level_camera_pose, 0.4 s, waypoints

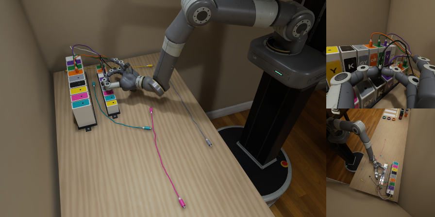R -281 715 954, -93 7 35, 35 -5 94, 5, tips 0 -17 157, 30 94 176, 0 11 159, -30 94 176. Base. Camera 813, 0 70 71, 100 0 0
R430679489407507535535495594005t500500500i500500500m500500500r500500500 B500500500

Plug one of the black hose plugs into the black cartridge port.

R430680489407507535535495594000t500520488m500469477
